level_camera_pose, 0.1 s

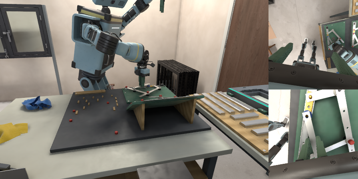R 51 379 1028, 0 100 0, 60 0 -80, 16. L 199 -111 1243, 0 100 0, -22 0 -97, 110. Base. Camera 445, 0 38 93, 100 0 0
R513595507500600500560500420016 L550472561500600500478500403110 B500500500

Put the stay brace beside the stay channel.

R513596507499600500560501420000
